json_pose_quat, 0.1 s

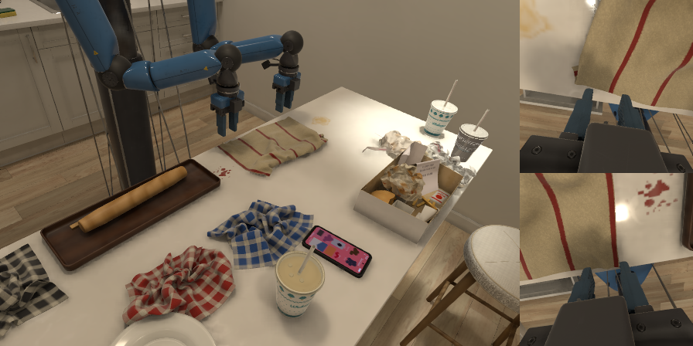R 389 70 997, 3 0 -100, -1 -100 0, 37. L 401 335 995, 2 0 -100, -1 -100 0, 37. Base. Camera 1045 -562 1560, -49 61 -63, 73 68 9
{"right": {"position": [0.389, 0.070, 0.997], "rotation": [0.001, -1.000, 0.006, -0.013], "gripper": 0.037}, "left": {"position": [0.401, 0.335, 0.995], "rotation": [0.001, -1.000, 0.004, -0.011], "gripper": 0.037}, "base": [0.000, 0.000, 0.000]}

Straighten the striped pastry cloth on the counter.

{"right": {"position": [0.380, 0.073, 0.974], "rotation": [0.002, -1.000, 0.002, -0.003], "gripper": 0.034}, "left": {"position": [0.396, 0.337, 0.974], "rotation": [-0.001, -1.000, 0.004, -0.003], "gripper": 0.032}}
